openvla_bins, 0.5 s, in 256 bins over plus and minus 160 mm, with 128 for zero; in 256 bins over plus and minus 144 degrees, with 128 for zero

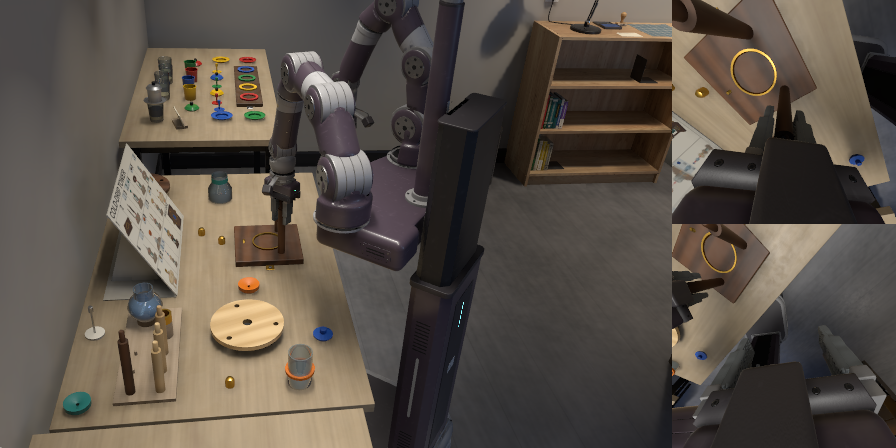R 13 -201 1886, -6 85 52, 46 -44 77, 94. L -157 -18 1856, -6 85 52, 83 33 -45, 29. Base. Camera 1103, 6 -85 -52

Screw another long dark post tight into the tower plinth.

128 128 128 128 128 128 255 128 128 128 131 83 100 78 128 128 128
